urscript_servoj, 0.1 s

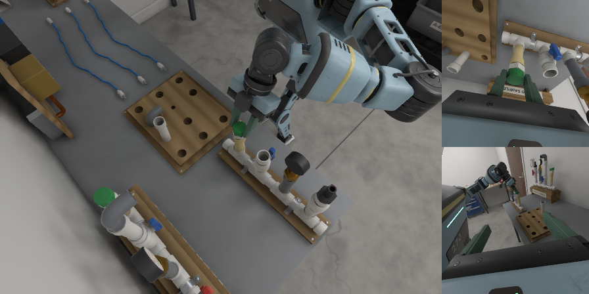R joints 53 42 17 127 -62 82 -22, 392 -231 1148, 20 96 -18, 98 -21 0, 110. L joints 124 64 -79 116 -100 91 -123, 520 325 1040, 39 4 -92, -10 99 0, 35. Torso joints 397. Base. Camera 754 592 1637, -24 -38 -89, -79 61 -5
servoj([0.9283, 0.7270, 0.2959, 2.2125, -1.0878, 1.4240, -0.3843]) # right
rq_move(0) # right
servoj([2.1649, 1.1112, -1.3817, 2.0167, -1.7392, 1.5941, -2.1523]) # left
rq_move(173) # left
set_torso([0.397])
set_base([0.000, 0.000, 0.0000])

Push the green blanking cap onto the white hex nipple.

servoj([0.9269, 0.7264, 0.2969, 2.2129, -1.0877, 1.4243, -0.3847]) # right
servoj([2.1653, 1.1127, -1.3812, 2.0213, -1.7385, 1.5951, -2.1493]) # left
rq_move(131) # left
